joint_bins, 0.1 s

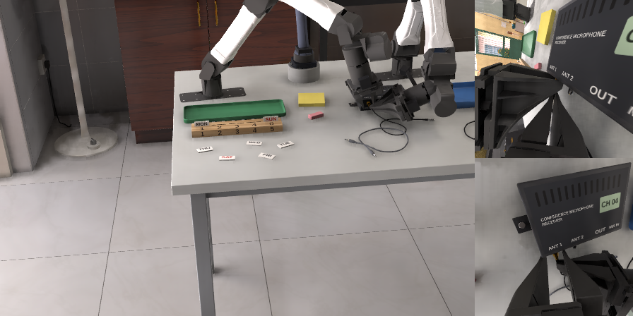R joints 53 38 78 49 83 59, 297 110 807, 6 29 -96, 9 95 29, 28. L joints 6 32 110 50 27 -10, 323 121 807, -20 -88 -44, 3 44 -90, 4. Camera 2025 -494 1624, -87 12 -48, 16 99 -5

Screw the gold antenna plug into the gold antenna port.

127 125 135 120 126 128 94 128 128 128 128 128 128 0
